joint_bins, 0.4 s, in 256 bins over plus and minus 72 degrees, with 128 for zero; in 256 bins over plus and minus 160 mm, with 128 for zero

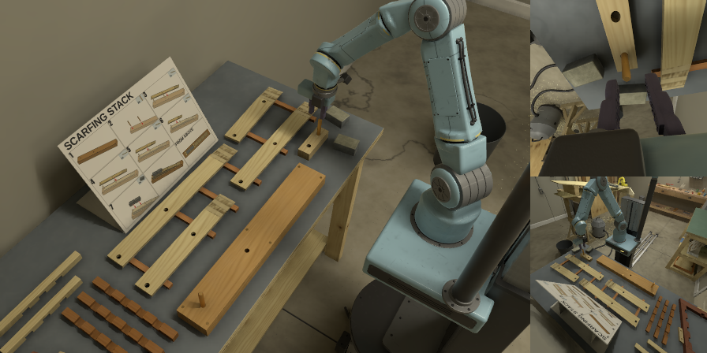R joints 31 27 25 116 -29 46 -97, 494 -88 130, 1 1 -100, 100 -2 1, 28. Torso joints 530. Base. Camera 27 914 1167, 35 -53 -77, -83 -55 0

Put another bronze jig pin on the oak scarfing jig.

128 131 126 127 125 127 127 98 128 128 128 128
